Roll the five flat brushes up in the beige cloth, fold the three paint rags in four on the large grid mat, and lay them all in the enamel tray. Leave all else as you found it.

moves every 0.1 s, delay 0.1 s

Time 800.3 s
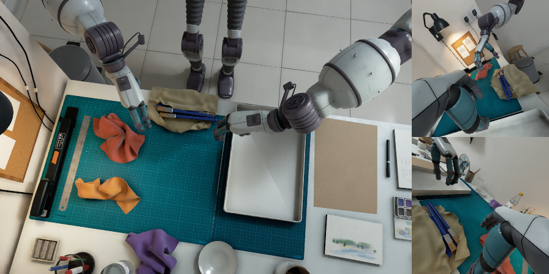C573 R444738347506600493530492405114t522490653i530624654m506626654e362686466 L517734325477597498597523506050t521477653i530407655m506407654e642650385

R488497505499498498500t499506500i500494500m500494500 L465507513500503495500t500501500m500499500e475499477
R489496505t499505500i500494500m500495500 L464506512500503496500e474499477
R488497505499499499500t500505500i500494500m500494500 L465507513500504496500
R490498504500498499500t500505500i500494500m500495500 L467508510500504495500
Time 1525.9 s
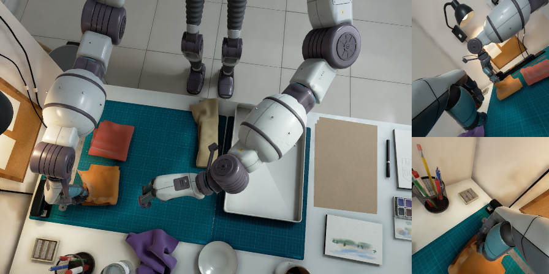C573 R402748276540592497411537473000t522552650i529570653m506570652e422696400 L461729273452584476585552511030t521468653i530417655m506417655e584682369

R502505499502503497500
R502506499502503498500
R501505499502503498500
R501504499502502497500
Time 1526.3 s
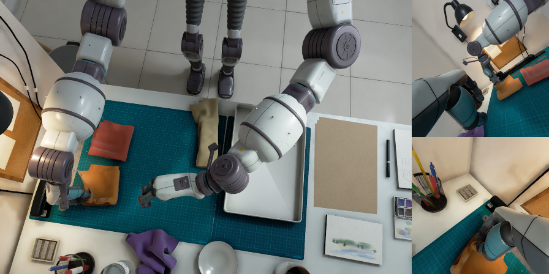C573 R403750276543590498412542479000t522552650i529570653m506570652e423694397 L461729273452584476585552511030t521468653i530417655m506417655e584682369

R501504499502502497500
hold
R500501500501501500500
hold
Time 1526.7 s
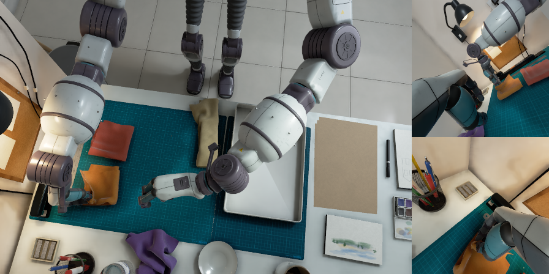C573 R404751275546589498413545482000t522552650i529570653m506570652e424692395 L461729273452584476585552511030t521468653i530417655m506417655e584682369

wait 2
Rt501504499
Rt501502500i500496499m500501501
hold
Rt501499501i500499500m500502501
Rt500493501i500503500m500504501
Rt500489502i500506501m500505501
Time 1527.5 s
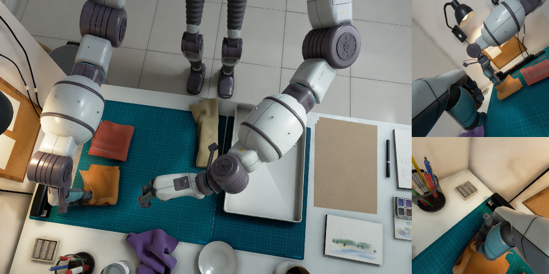C573 R404751275546589499412545483000t521551651i529570654m506571653e424692395 L461729273452584476585552511030t521468653i530417655m506417655e584682369

Rm500504501
hold
Rm500501500
Rt500495500i500504500m500504500
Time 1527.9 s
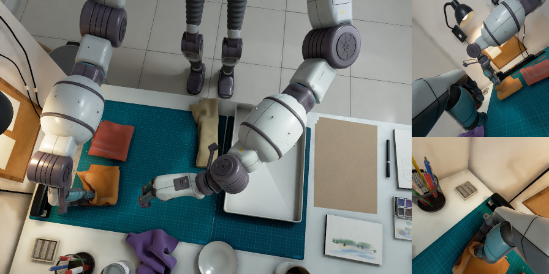C573 R403751275546589499412545483015t521540653i529576655m506576655e424692395 L461729273452584476585552511030t521468653i530417655m506417655e584682369

Ri500505500m500504500
hold
hold
Rm500501500
hold
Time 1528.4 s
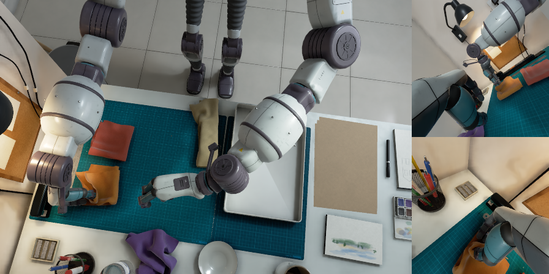C573 R403751275546589499412545483023t521536653i530580655m506580655e424692395 L461729273452584476585552511030t521468653i530417655m506417655e584682369

R497500500
R494500500500499501500
R491500499
R492500499499499502500
R492499499499499502500
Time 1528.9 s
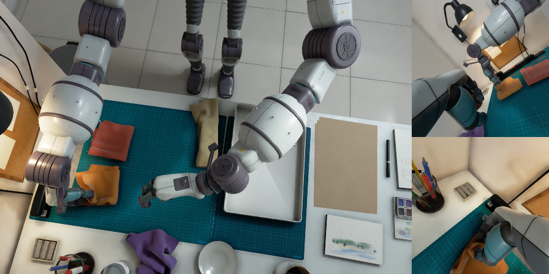C573 R401751275545589499412544482024t521536653i530581655m506580655e423691394 L461729273452584476585552511030t521468653i530417655m506417655e584682369

R493499499499499502500
R492497499500498503500
R491497500501496504500
R491496500501495504500
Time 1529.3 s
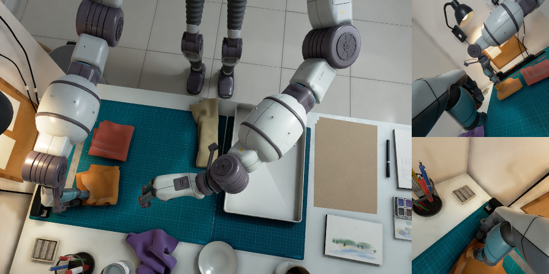C573 R398751275543590499411542480024t521536653i530581655m506580655e422691394 L461729273452584476585552511030t521468653i530417655m506417655e584682369

R491496500500496504500
R491496500500496504500
R491496500500495505500
R494491501499492506500
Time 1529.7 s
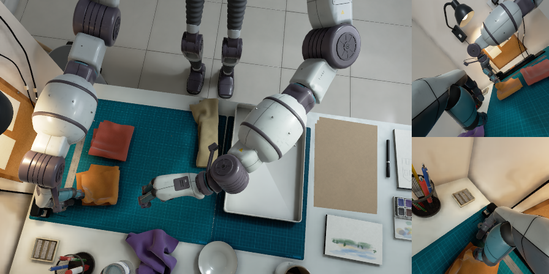C573 R394750275538593502410537475024t521536653i530581655m506580655e420690395 L461729273452584476585552511030t521468653i530417655m506417655e584682369

R499487503499490507500
R501484504498489508500
R501482503498488508500
R500484503498488508500
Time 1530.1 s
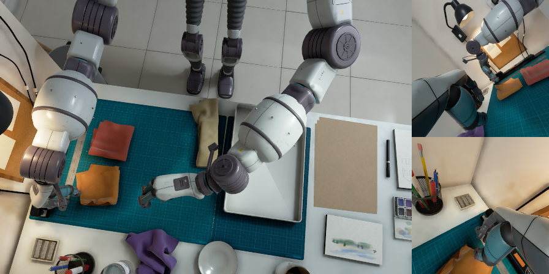C573 R392746276529596505411528464024t521536653i530581655m506580655e417692398 L460729273452584476585552511030t521468653i530417655m506417655e584682369

R501484503498488507500t500499500
R506485503496487507500
R511484503495485508500i500501500m500501500
R515484503494484508500t500499500
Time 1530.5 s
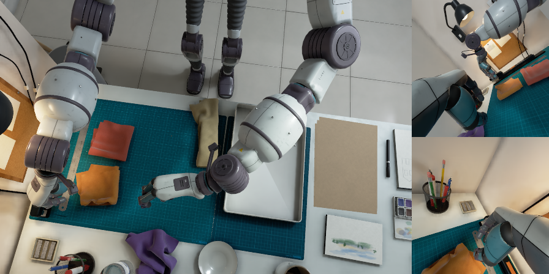C573 R392739277516598505416517448024t521536653i530581655m506580655e414696403 L461729273452584476585552511030t521468653i530417655m506417655e584682369

R515484504493484507500t500499500i500501500m500502500e487511522
R514485504493484507500
R513485504493485507500
R508491502496490504500
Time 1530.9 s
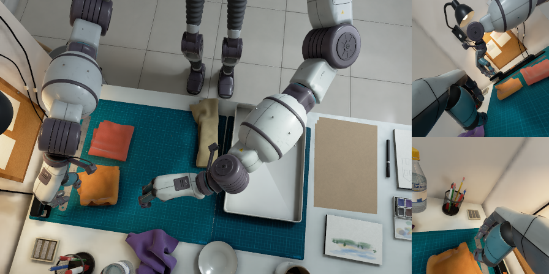C573 R398731278503600497431500428027t521534653i530582655m506582655e409701412 L461729273452584476585552511030t521468653i530417655m506417655e584682369

R503497501
hold
hold
R501506504501506499500t501498500i500502500m500501500
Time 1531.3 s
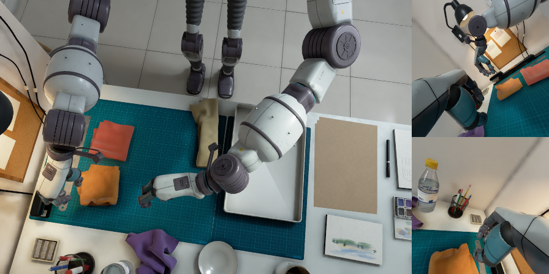C573 R400729279499600494438494422027t521534653i530582655m506582655e407702415 L461729273452584476585552511030t521468653i530417655m506417655e584682369

R501510509501512499500
R503514512502515499500t500495500i500505500m500504500
R503513512502516500500t500499500i500501500m500501500
R502513512503516500500t500496500i500504500m500504500
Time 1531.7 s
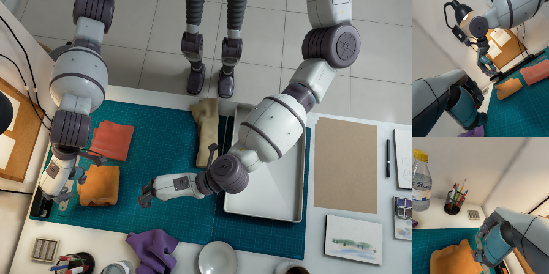C573 R400732282500600495428497431032t521532653i530584655m506584655e411704415 L460729273452584476585551511030t521468653i530417655m506417655e584682369

R502514512503516500500t500499500i500501500m500501500
R502514512503515500500t500495500i500504500m500505500
R503514511502515500500t500493500i500506500m500507500
R501513507502514499500m500506500
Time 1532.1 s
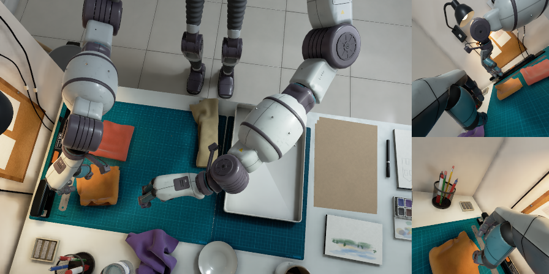C573 R401738287500600498414499449038t521529653i530587655m506587655e417707415 L461729273452584476585552511030t521468653i530417655m506417655e584682369

R500512503502513499500
R499511500501512499500
R499512501501512499500
R499512501501512499500
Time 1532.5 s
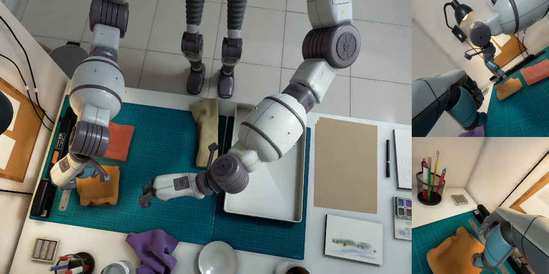C573 R401743289502600500406502466049t521523653i530593655m506593655e422707412 L461729273452584476585552511030t521468653i530417655m506417655e584682369

R500511501501512499500
R499511501500512499500e507495491
R500511500500511498500e506496492
R499509500500507499500
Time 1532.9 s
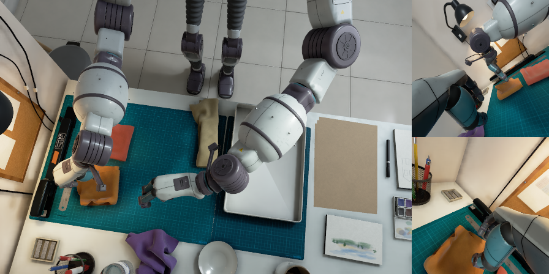C573 R401748289504600500402504483050t521523653i530593655m506593655e426706409 L461729273452584476585552511030t521468653i530417655m506417655e584682369

R500508501501503500500
R500506500
R500505500
R500507500
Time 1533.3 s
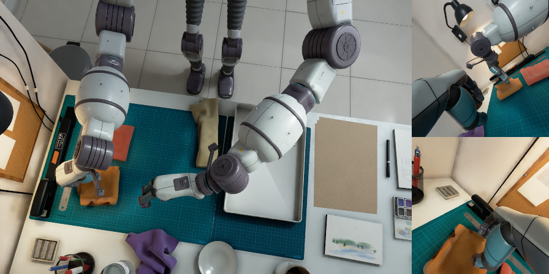C573 R401751289505600501401505489050t521523653i530593655m506593655e428705407 L461729273452584476585552511030t521468653i530417655m506417655e584682369

R500506500
R500506500
R500505500
R500504500
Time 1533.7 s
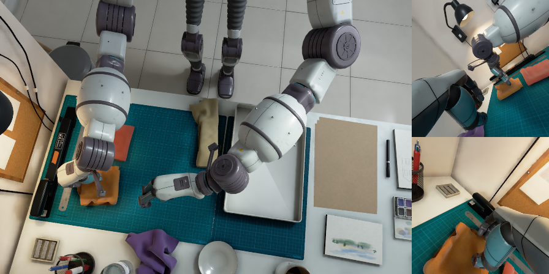C573 R401753289505600501401505489050t521523653i530593655m506593655e428705408 L461729273452584476585552511030t521468653i530417655m506417655e584682369

hold
hold
hold
R501500501500501500500
R502500501500502500500
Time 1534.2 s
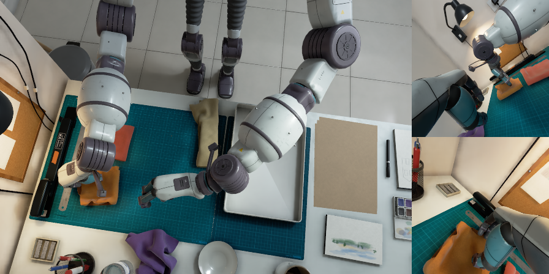C573 R401754289505600501401505489050t521523653i530593655m506593655e428706408 L461729273452584476585552511030t521468653i530417655m506417655e584682369

R503500502500502500500
R503500502500502500500
R503500502500503500500
R503500501500503500500
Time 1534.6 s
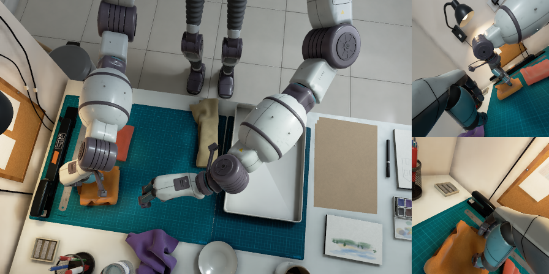C573 R402754290505600500400505492050t521523653i530593655m506593655e429706408 L461729273452584476585552511030t521468653i530417655m506417655e584682369

R503500501500502500500
R503501502500502500500
R503500502500503500500
R503500502
